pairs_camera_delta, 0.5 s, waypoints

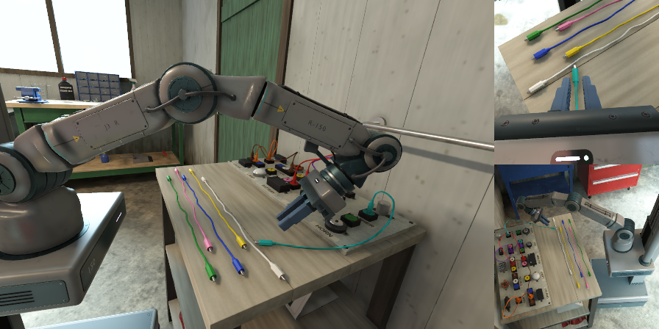R 79 119 469, -72 65 23, 2 -31 95, 18. Base. Camera 318, 7 -95 -31

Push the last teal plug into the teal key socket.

position x=-31 y=+46 z=+12 rotation rx=-0.2 ry=-0.2 rz=+0.5 grip=-1 | base forward=+0 left=+0 turn_left=+0.0
